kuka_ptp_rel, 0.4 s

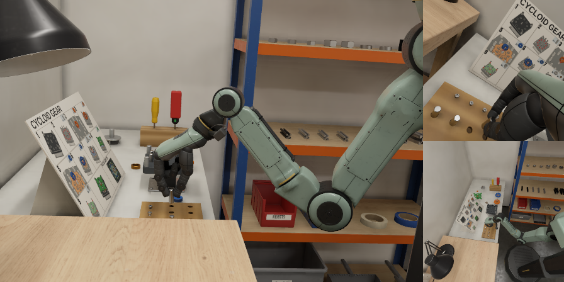R joints -57 18 119 7 -100 -8, 340 476 87, 0 0 -100, 37 93 0, 0, tips 19 44 148, 21 69 150, 8 53 81, -13 49 72. Torso joints 538. Base. Camera -629 715 487, 91 -31 -26, -31 -95 7

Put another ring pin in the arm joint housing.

PTP_REL {A1 8.04, A2 8.57, A3 -6.71, A4 4.89, A5 -2.75, A6 -5.15}
SET_middle({middle_x 0.1, middle_y 1.1, middle_z -3.4})
SET_ring({ring_x 0.0, ring_y 1.1, ring_z -3.3})
